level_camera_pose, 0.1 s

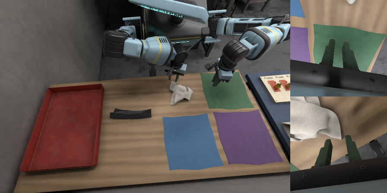R 149 692 531, 0 100 0, -94 0 33, 30. L 348 608 437, -1 100 -1, 9 1 100, 18. Base. Camera 1597, -3 86 51, 100 4 0
R537673383500600500406500533030 L587652359499600499509501600018 B500500500

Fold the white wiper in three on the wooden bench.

R537677383500600500406500534030
